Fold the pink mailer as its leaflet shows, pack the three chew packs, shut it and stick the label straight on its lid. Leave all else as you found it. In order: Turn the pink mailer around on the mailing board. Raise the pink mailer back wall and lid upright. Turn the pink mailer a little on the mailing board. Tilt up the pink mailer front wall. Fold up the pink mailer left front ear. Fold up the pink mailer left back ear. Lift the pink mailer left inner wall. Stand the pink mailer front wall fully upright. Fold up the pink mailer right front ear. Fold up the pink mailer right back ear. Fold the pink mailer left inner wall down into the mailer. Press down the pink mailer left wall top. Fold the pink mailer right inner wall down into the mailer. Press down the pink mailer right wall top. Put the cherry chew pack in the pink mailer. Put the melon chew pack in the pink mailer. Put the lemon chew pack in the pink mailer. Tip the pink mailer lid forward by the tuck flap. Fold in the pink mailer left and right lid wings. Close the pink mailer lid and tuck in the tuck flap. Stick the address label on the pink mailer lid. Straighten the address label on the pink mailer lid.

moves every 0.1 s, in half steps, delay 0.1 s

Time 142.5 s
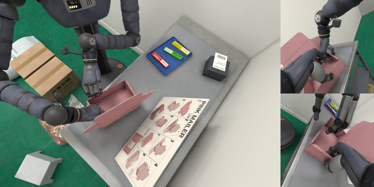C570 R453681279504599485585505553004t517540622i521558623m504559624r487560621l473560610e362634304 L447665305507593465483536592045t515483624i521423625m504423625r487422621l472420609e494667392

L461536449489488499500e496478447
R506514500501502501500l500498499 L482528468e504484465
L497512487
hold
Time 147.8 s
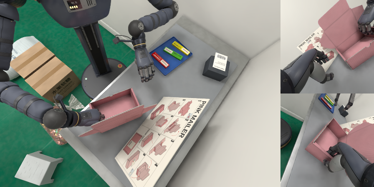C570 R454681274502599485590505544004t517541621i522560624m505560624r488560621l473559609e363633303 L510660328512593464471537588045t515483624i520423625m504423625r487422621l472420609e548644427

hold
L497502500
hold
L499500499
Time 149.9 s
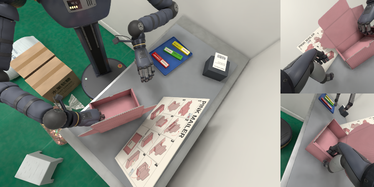C570 R454681274501599486590505544010t517538622i522563625m504563625r487563622l473562609e363633303 L510660328512593465471537588045t515483624i520423625m504423625r487422621l472420609e548644427

Rt499496501m500501500r500502500l500505500
Rt499494502i499500500m500501500r500502500
Rt498493502m500501500
Ri499501500m500501500
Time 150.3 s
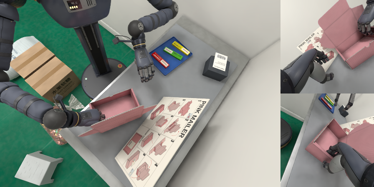C570 R454681274501599486590505544016t516533623i522564625m504564625r487565622l473567609e363633303 L510660328512593465471537588045t515483624i520423625m504423625r487422621l472420609e548644427

Rt499496501i500501501l499501500
Rt499493501i500506501m500506501r500505500l499506500
R499500499t500490500i500509500m500509500r500509500l500510500
R496492498500502500500t500491500i500508500
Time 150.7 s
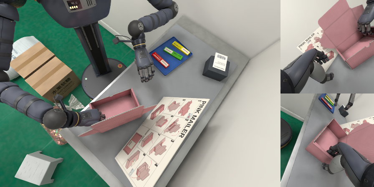C570 R454681274501599486590505544026t515527624i521568626m504568626r487568622l472570609e363633303 L510660328512593465471537588045t515483624i520423625m504423625r487422621l472420609e548644427

R496460501
R494426505501502499500m500502500
R493412507503510497500
R487416503504518496500
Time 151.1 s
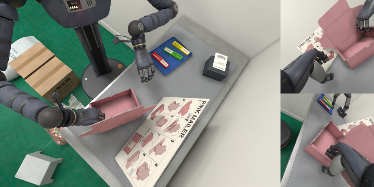C570 R452670274502599486591504542040t515519624i521574625m504574625r487575622l473577609e360629302 L510660328512593465471537588045t515483624i520423625m504423625r487422621l472420609e548644427

R471430494510530494500
R451446484512540492500
R435466478513544491500
R428478473513544491500
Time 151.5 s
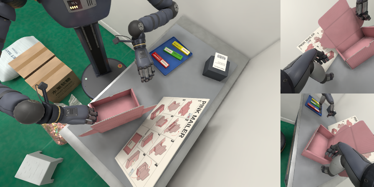C570 R445656273504600492598498519040t515519624i521574625m504574625r487575622l473577609e349624304 L510660328512593465471537588045t515483624i520423625m504423625r487422621l472420609e548644427

R427484471513542491500
R435486475512538492500
R460492485507524496500
hold
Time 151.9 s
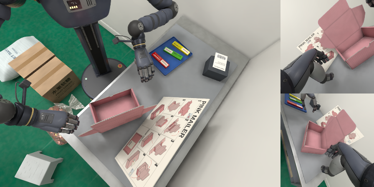C570 R431653267509600499599491489040t515519624i521574625m504574625r487575622l473577609e337620310 L510660328512593465471537588045t515483624i520423625m504423625r487422621l472420609e548644427

hold
R501500499
hold
L501502504500502500500t500502500i501498500m500498500r500498500l500498500
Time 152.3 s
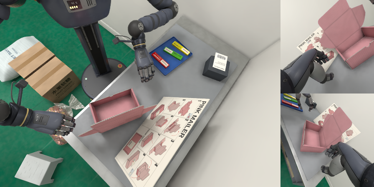C570 R430653267509600500599491488040t515519624i521574625m504574625r487575622l473577609e337620310 L510660328512593465471537588045t515483624i520423625m504423625r487422621l472420609e548644427

L514506522504514499500
L530508540510528499500i500498500
L535510549511534498500
L535510549511534498500
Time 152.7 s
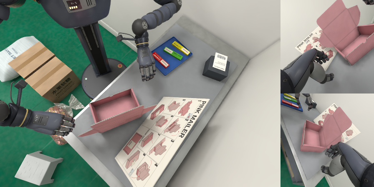C570 R430653267509600500599491488040t515519624i521574625m504574625r487575622l473577609e337620310 L514662333508594468484533593049t515485624i521421625m504421625r487421621l472419609e556630438

L532512549513534497500
L534510547513534497500
L534510547511532498500
L534510547511532498500
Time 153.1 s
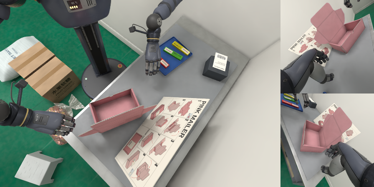C570 R430653267509600500599491488040t515519624i521574625m504574625r487575622l473577609e337620310 L521664344504597475508525597049t515485624i521421625m504421625r487420621l472419609e561607450

L534512547511534498500
L534510547511534498500
R500500500 L531510544511532498500
L531510542511530498500
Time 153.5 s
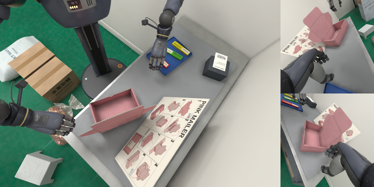C570 R430653267509600500599491488040t515519624i521574625m504574625r487575622l473577609e337620310 L528666355500598483532516593049t515485624i521421625m504421625r487420621l472419609e561592455

L531512544511530498500
L531510547511532498500
L531510547511534498500
L530510546511536498500
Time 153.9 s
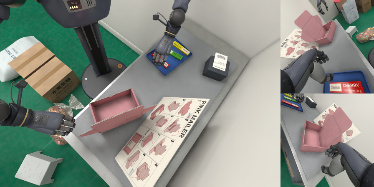C570 R430653267509600500599491488040t515519624i521574625m504574625r487575622l473577609e337620310 L535669365499600491552508585049t515485624i521421625m504421625r487420621l472419609e560585457

L530510546511536498500
L528510544511532498500
L519506531509522498500
L508502512
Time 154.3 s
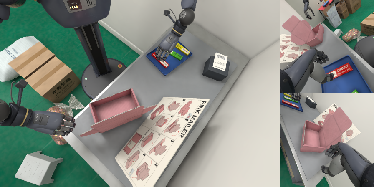C570 R430653267509600500599491488040t515519624i521574625m504574625r487575622l473577609e337620310 L541671374500600499571501571049t515485624i521421625m504421625r487420621l472419609e559584458

hold
hold
hold
hold
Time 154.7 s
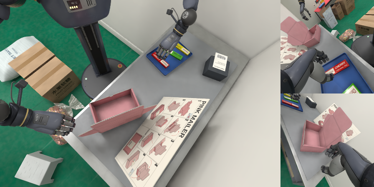C570 R430653267509600500599491488040t515519624i521574625m504574625r487575622l473577609e337620310 L541671375500600500572500569049t515485624i521421625m504421625r487420621l472419609e559584458

L499500501
hold
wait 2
L501546499500498500500
L503586497500496500500
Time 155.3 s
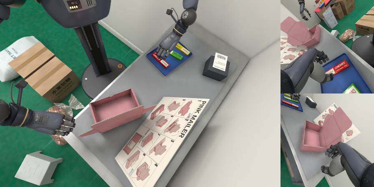C570 R430653267509600500599491488040t515519624i521574625m504574625r487575622l473577609e337620310 L541672375500600500572500569049t515485624i521421625m504421625r487420621l472419609e560586457

L501578499
L503544500500498500500
L500526500
L497522500
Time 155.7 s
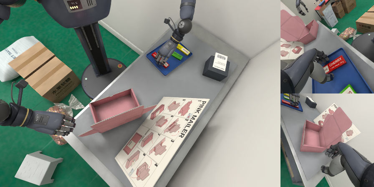C570 R431653267509600500599491488040t515519624i521574625m504574625r487575622l473577609e337620310 L542685375500600500571500571049t515485624i521421625m504421625r487420621l472419609e561593455

L499514501
hold
hold
Lt500496500i500504500m500504500r500504500l500505500
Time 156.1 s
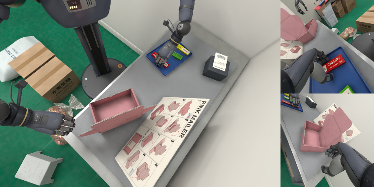C570 R430653267509600500599491488040t515519624i521574625m504574625r487575622l473577609e337620310 L542688375500600500571500571049t515485624i521421625m504421625r487420621l472419609e561595454

Lt500495500i500505500r500505500l500506500
Lm500505500l500506500
Lt500496500i500505500m500504500r500505500l500506500
Lt500496500i500505500m500504500r500505500l500506500
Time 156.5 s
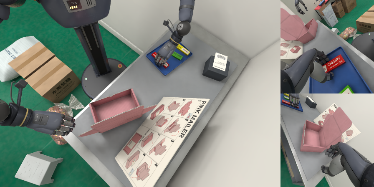C570 R430653267509600500599491488040t515519624i521574625m504574625r487575622l473577609e337620310 L541688374500600500571500571041t515481624i521424625m504426625r487426621l472426609e561595454

Lt500496500i500505500m500504500l500505500
Lt500496500i500506500m500504500r500504500l500505500
Lt500496500i500506500m500504500r500505500l500505500
Lt500496500i500506500m500504500l500505500
